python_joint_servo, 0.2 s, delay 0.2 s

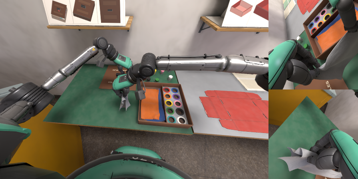R joints 96 25 -99 111 87 -44 -8, 369 109 188, 10 1 -99, -4 100 1, 0, tips 15 41 125, 21 53 126, 4 51 126, -13 47 122, -28 49 109. L joints 57 40 -46 92 -97 76 127, 530 123 181, 16 2 -99, -6 100 1, 0, tips 14 -36 123, 22 -48 125, 4 -46 126, -13 -47 122, -28 -49 109. Torso joints 273. Base. Head 8 46. Camera 120 11 561, 62 10 -78, 14 -99 -1
right.servo_j([1.684, 0.435, -1.734, 1.930, 1.517, -0.762, -0.145])
right.gripper.move(0.000)
right.move_thumb(0.015, 0.041, 0.125)
right.move_index(0.021, 0.053, 0.126)
right.move_middle(0.004, 0.051, 0.126)
right.move_ring(-0.013, 0.047, 0.122)
right.move_little(-0.028, 0.049, 0.109)
left.servo_j([0.991, 0.700, -0.799, 1.611, -1.687, 1.328, 2.223])
left.gripper.move(0.000)
left.move_thumb(0.014, -0.036, 0.123)
left.move_index(0.022, -0.048, 0.125)
left.move_middle(0.004, -0.046, 0.126)
left.move_ring(-0.013, -0.047, 0.122)
left.move_little(-0.028, -0.049, 0.109)
torso.move(0.273)
base.move(0.000, 0.000, 0.000)
head.move(0.140, 0.803)

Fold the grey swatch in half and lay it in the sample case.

right.servo_j([1.656, 0.470, -1.757, 1.947, 1.488, -0.739, -0.162])
right.move_thumb(0.017, 0.063, 0.116)
right.move_index(0.020, 0.038, 0.120)
right.move_middle(0.005, 0.045, 0.123)
left.servo_j([0.980, 0.665, -0.824, 1.588, -1.719, 1.297, 2.223])
left.move_thumb(0.017, -0.052, 0.118)
left.move_index(0.020, -0.037, 0.120)
left.move_middle(0.005, -0.041, 0.123)
left.move_little(-0.027, -0.050, 0.109)
head.move(0.141, 0.803)
